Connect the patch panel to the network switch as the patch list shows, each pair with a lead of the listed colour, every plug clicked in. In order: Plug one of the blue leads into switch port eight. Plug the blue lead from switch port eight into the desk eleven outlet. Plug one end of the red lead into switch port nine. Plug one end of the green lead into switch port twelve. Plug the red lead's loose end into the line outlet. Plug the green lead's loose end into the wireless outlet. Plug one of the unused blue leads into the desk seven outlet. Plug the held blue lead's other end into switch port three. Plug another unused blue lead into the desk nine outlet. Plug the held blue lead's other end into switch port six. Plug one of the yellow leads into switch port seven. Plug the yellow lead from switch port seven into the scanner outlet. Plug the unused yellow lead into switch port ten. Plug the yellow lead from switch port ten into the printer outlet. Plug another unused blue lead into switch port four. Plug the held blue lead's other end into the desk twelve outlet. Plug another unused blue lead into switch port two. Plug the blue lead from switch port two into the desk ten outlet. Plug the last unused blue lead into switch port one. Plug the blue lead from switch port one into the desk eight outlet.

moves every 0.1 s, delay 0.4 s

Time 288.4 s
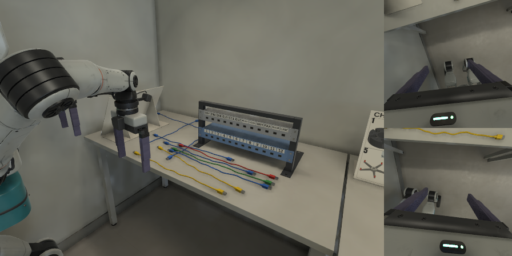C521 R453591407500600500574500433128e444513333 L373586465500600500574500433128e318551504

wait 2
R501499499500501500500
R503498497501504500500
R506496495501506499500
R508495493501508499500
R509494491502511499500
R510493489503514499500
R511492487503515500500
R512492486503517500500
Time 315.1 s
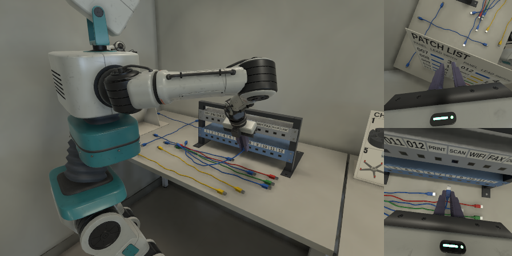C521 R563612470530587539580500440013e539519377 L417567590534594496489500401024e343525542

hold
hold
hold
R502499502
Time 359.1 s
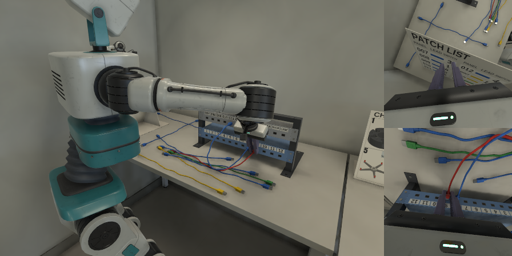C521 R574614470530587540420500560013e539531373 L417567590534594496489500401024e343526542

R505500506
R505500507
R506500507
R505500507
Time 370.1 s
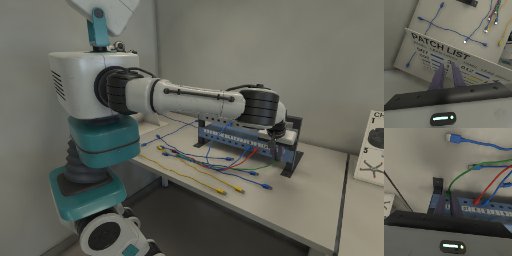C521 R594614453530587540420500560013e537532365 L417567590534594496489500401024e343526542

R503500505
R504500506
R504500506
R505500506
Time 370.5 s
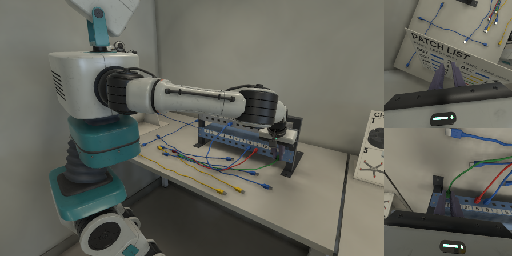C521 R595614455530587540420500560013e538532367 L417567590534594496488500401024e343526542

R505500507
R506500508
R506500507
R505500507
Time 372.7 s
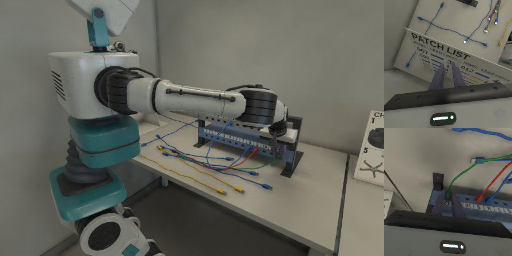C521 R597614457531586540420500560020e538533369 L417567590534594496489500401024e343526542

R480462492500495500500
R465458488500490501500
R455460488500487501500
R448465491499484501500
R443471499499481501500
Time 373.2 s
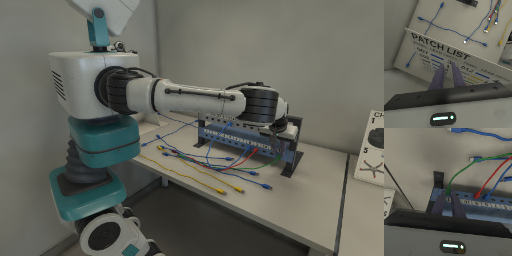C521 R595608456530586540420500560020e537530366 L417567590534594496488500401024e343526542

R440477508500480501500
R440486518500479501500e500494501
R440494526500477501503e505494511
R441498532500476501500e509495521
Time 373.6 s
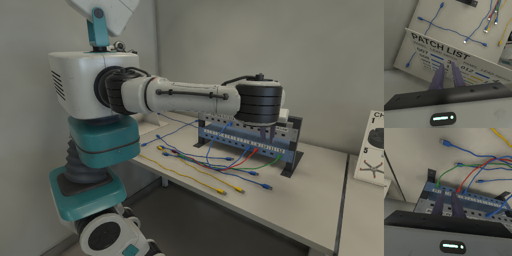C521 R577590451523586545410501544020e533525352 L417567590534594496488500401024e343526542

R442500533500476501500
R443500532500476500500
R442500532500476500500
R443501532500476501500
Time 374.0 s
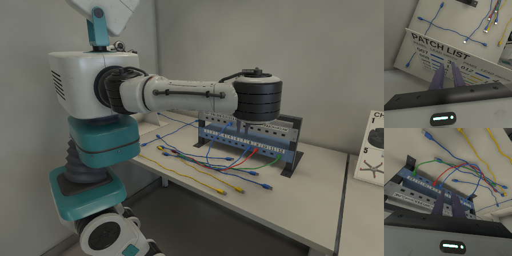C521 R551583458507586550401501514020e532522351 L417567590534594496488500401024e343526542

R444502531500477501500e507499545
R445509530500478501500e504500548
R448518529501478500500
R456531526501480500500
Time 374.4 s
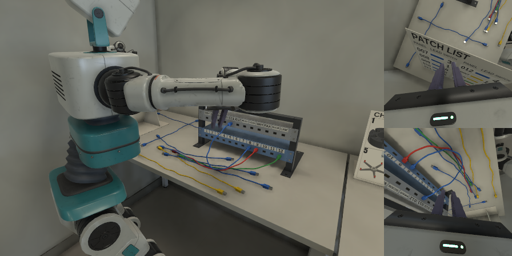C521 R525583473489587548403501477020e537522365 L417567590534594496489500401024e343526542

R463542522500482501500
R470549518500484501500
R477550515501487500500
R483541512501491500500
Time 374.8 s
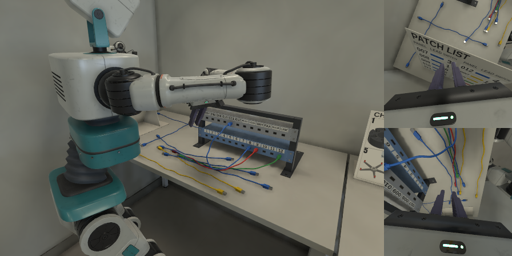C521 R501588486473587541417500445023e539523386 L417567590534594496489500401024e343526542

R489529508501494500500
R495516504
R500506501
R501501500500500499500
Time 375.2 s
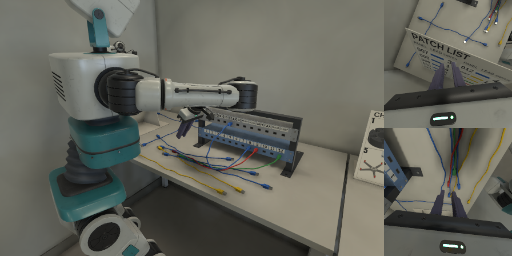C521 R487608495463587533433499426023e537535403 L417567590534594496489500401024e343526542

hold
hold
R495503507500501500489
R488505515
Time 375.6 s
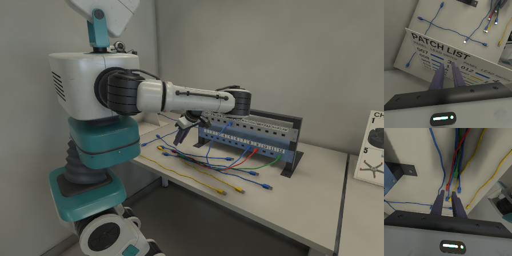C521 R484616497461586531437500422023e535540407 L417567590534594496488500401024e343526542

R484508521500502500500
R482510524
R484516521500502500500
R488522515e488509517
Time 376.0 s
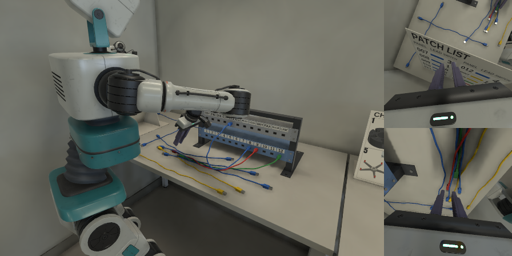C521 R483616498461587532437500422023e534541409 L417567590534594496488500401024e343526542

R494522508
R498519503501501500511
R500511500
hold
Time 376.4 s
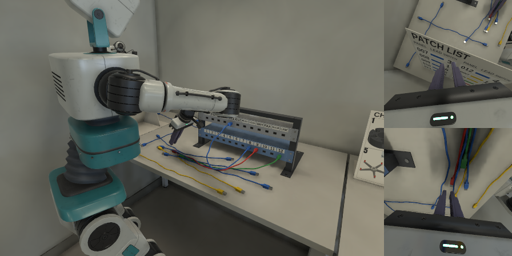C521 R476621508462587532435500424012e529544419 L417567590534594496489500401024e343526542

hold
R500500500
hold
hold
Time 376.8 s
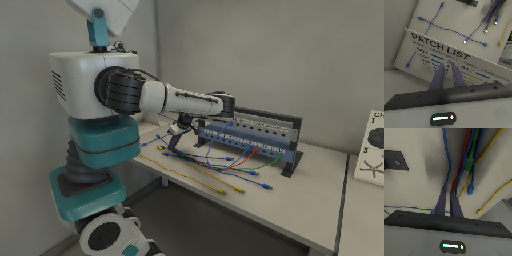C521 R474629510462587533434500425012e526548421 L417567590534594496488500401024e343526542

R498500498
R497500496
R496500495
R497500495
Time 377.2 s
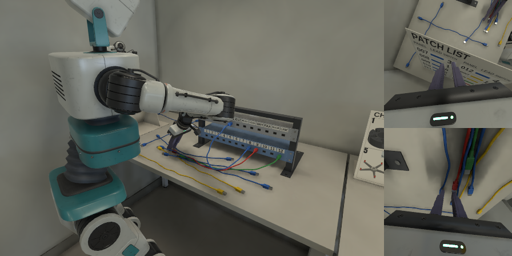C521 R474629510462587533434500425023e526548421 L417567590534594496488500401024e343526542

R502500494
R507500493
R509500492
R509500492
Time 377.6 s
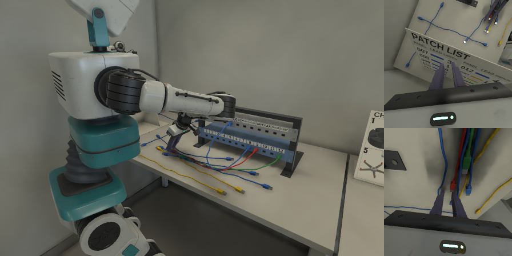C521 R473629508462587533434500425023e527548421 L417567590534594496489500401024e343526542

R510500492
R509500492
R509500492
R508500493
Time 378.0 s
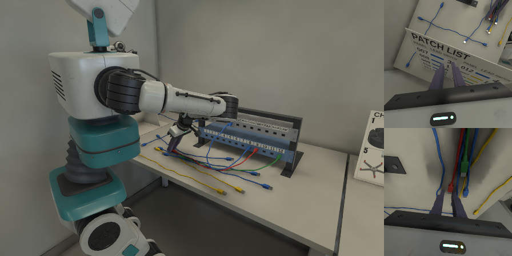C521 R475629506462587533434500425023e528547418 L417567590534594496488500401024e343526542

R505500496
hold
hold
R501500500500500500477
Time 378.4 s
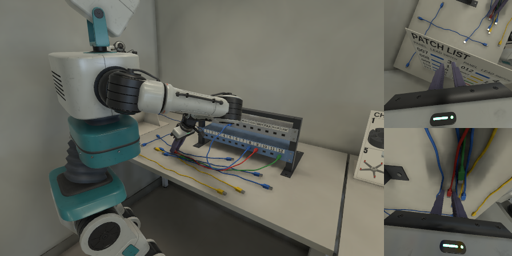C521 R479629502462587533434500425023e531547413 L417567590534594496488500401024e343526542

hold
R500500500
hold
hold
hold
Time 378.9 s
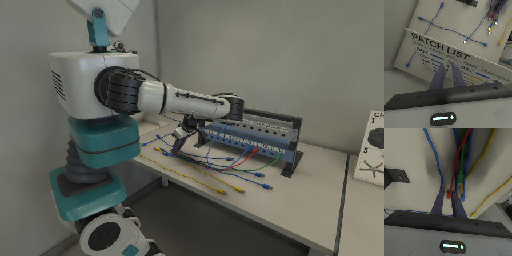C521 R480629501462587533434500425023e531547412 L417567590534594496489500401024e343526542

hold
hold
R500486499
R502469497
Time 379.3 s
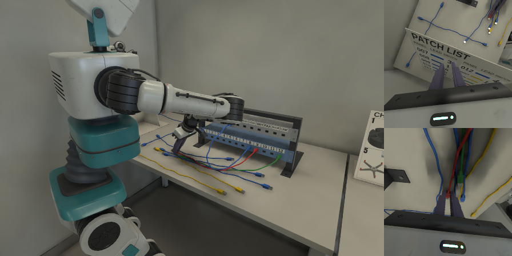C521 R480629501462587533434500425013e531547412 L417567590534594496488500401024e343526542

R509456487499504500500
R516451475499509500500
R522451465500512500500
R526455459500515501500e512470445
R532460457499517501500e507473440
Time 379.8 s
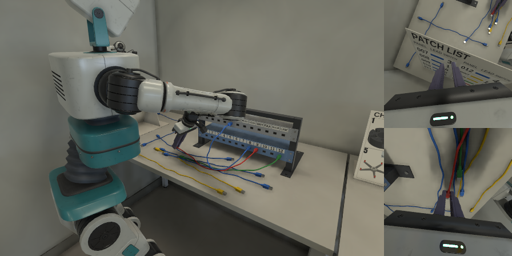C521 R481620500463587534434500425013e533543411 L417567590534594496488500401024e343526542

R537464457499519501500e500478437
R541468458499521500500
R545472458499522500500
R548474458499523500500
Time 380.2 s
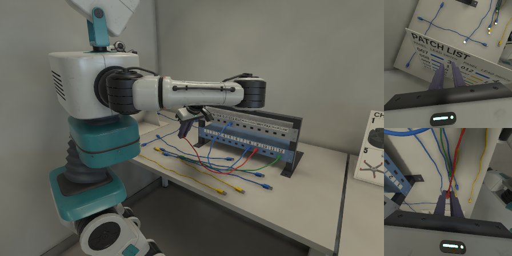C521 R492599484471586541419501441013e539530391 L417567590534594496488500401024e343526542

R549475458499523500500
R551476459500524500500
R554479462500524500500
R559486469499522500500
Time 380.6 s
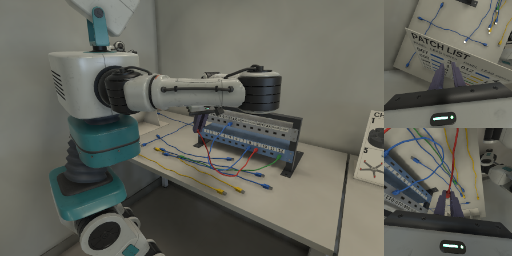C521 R510585465485586548405500470013e537522363 L417567590534594496488500401024e343526542

R564494478499521500500
R568504489499520500500e501499502
R570511498499520499500e509498513
R570514502500522499500e512498519
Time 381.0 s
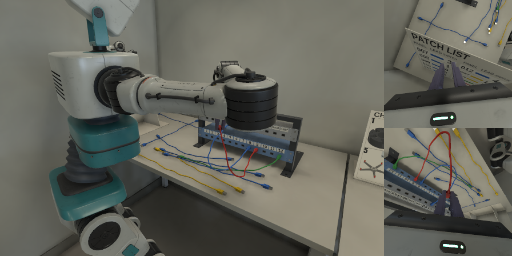C521 R533575448502586551400500505013e526522341 L417567590534594496488500401024e343526542

R569516504500524499500e514498524
R564519508500521499500e516499530
R556522513500516499500
R541519516500509498500
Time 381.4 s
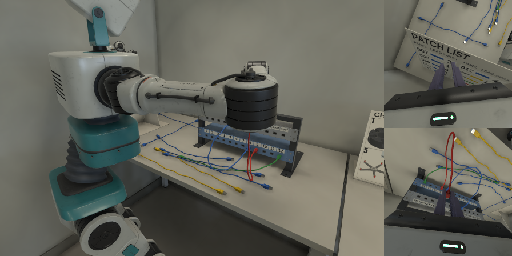C521 R562578444516587547406499534013e526522340 L417567590534594496489500401024e343526542

R526513516
R513506511500501499500
hold
R501500501
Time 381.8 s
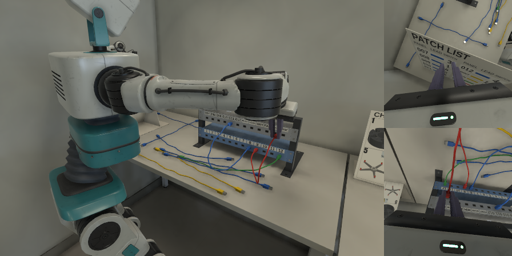C521 R588586448528587540419499559013e533522353 L417567590534594496489500401024e343526542

hold
hold
hold
hold
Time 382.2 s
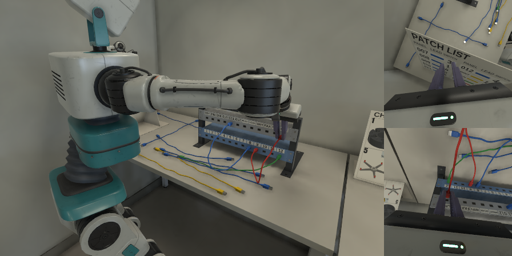C521 R593588452530587540420500560013e536523360 L417567590534594496488500401024e343526542

hold
hold
R501500501
R502501503
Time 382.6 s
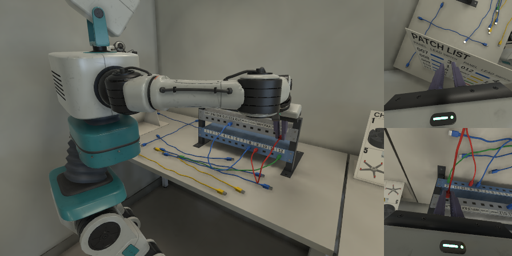C521 R593588452530587540420500560013e536523360 L417567590534594496489500401024e343526542

R503501505
R503500505
R503499504
R503500504
R504500505
R504500505
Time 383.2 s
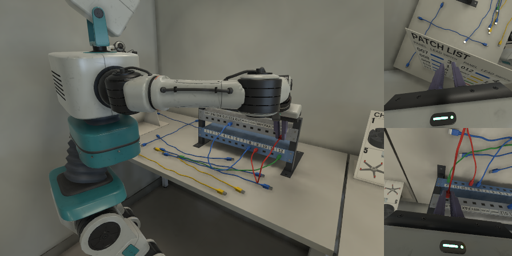C521 R594589453530587540420500560013e536523362 L417567590534594496489500401024e343526542

R504500506
R504500506501500499500
R504500506
R505500507
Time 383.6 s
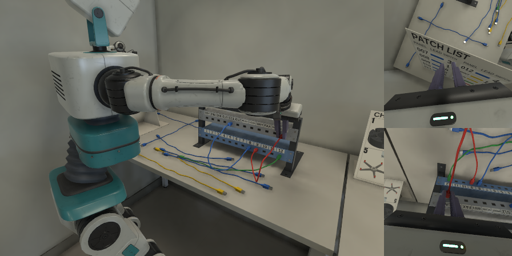C521 R595589455529587540420500560013e537523364 L417567590534594496488500401024e343526542

R505500507
R505500508
R505500507
R506500508
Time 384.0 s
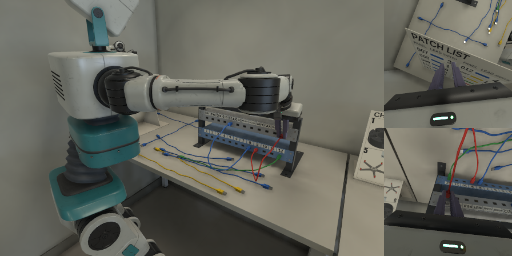C521 R596589456529587539420500560013e537524366 L417566590534594496488500401024e343526542

R506500509
R501501501500500500500
R501501501501500499500
hold
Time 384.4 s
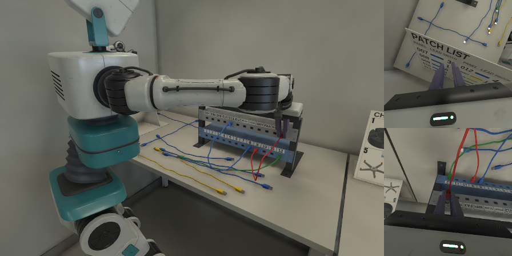C521 R597589457529587539420500560013e538524367 L416566590534594496488500401024e343526542

hold
hold
hold
R500500502501500499500
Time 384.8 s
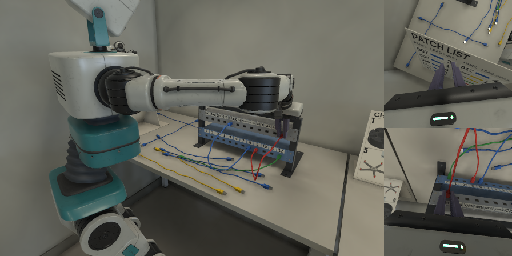C521 R597589457529587539420500560013e538524367 L417567590534594496489500401024e343526542

R500500501501500499515
R500499501501500500507
hold
R500500500
hold
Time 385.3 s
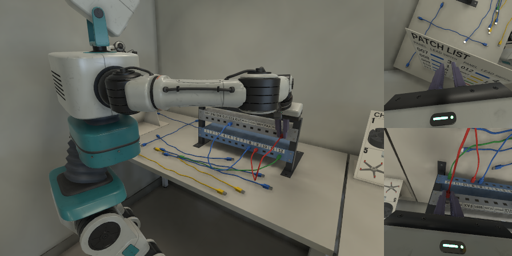C521 R597589457530587540420500560013e538524366 L417567590534594496489500401024e343526542

hold
R499498499
R497486498
R492473498500499500500
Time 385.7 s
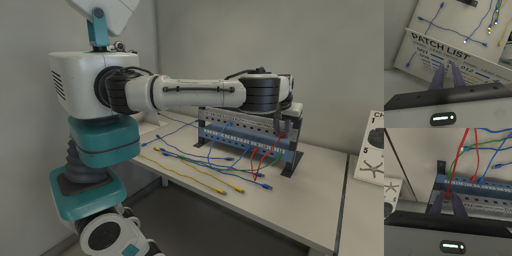C521 R597588457530587540420500560020e537524366 L417567590534594496489500401024e343526542

R472472501500494500500
R452479505500487500500
R441490511500482500500
R437499518499479500500
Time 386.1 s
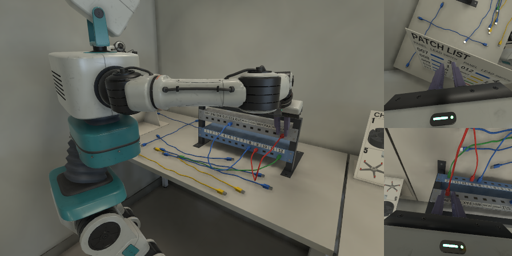C521 R596584456530586540420500560020e537523365 L417567590534594496488500401024e343526542

R436505522499476500500e500498501
R437507524500473501500
R437507524500472501500
R436508524500471501503
